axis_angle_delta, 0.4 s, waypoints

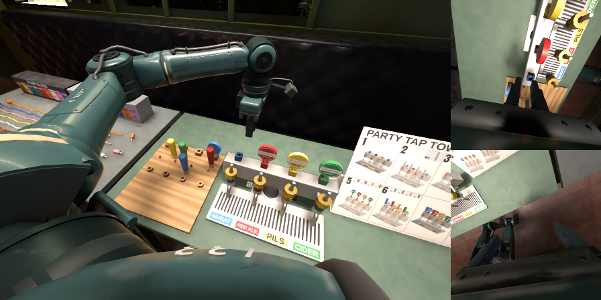R 309 -368 384, 0 0 -100, 0 -100 0, 110. L 499 200 245, 0 0 -100, -98 -19 0, 20. Base. Head 32 45. Camera 99 43 585, 60 37 -71, 52 -85 0

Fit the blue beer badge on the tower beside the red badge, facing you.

right position: 0.0 0.0 0.0
left position: 1.8 12.9 -7.8; rotation: 0.38 0.21 0.90 1.0
base: 0.0 0.0 0.0
head: -0.1 0.0
